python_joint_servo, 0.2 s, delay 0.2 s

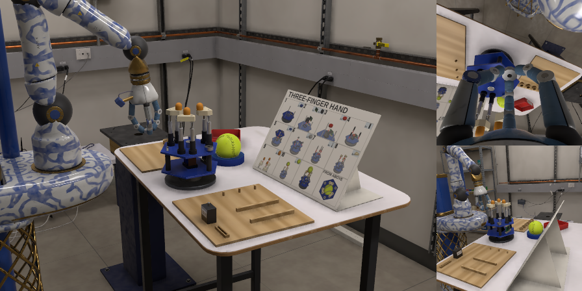R joints 3 -12 -13 138 3 48 -100, 329 -64 196, 12 5 -99, 14 99 7, 21, tips 0 -18 147, 17 10 147, -16 10 146. Torso joints 562. Base. Camera -172 -1566 650, 42 85 -31, 89 -45 -1
arm.servo_j([0.058, -0.202, -0.226, 2.407, 0.049, 0.831, -1.744])
arm.gripper.move(0.021)
arm.move_thumb(0.000, -0.018, 0.147)
arm.move_index(0.017, 0.010, 0.147)
arm.move_middle(-0.016, 0.010, 0.146)
torso.move(0.562)
base.move(0.000, 0.000, 0.000)

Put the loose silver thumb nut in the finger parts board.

arm.servo_j([0.070, -0.296, -0.012, 2.438, 0.022, 0.900, -1.229])
arm.gripper.move(0.007)
arm.move_thumb(0.000, -0.003, 0.139)
arm.move_index(-0.001, -0.001, 0.136)
arm.move_middle(0.000, -0.001, 0.137)
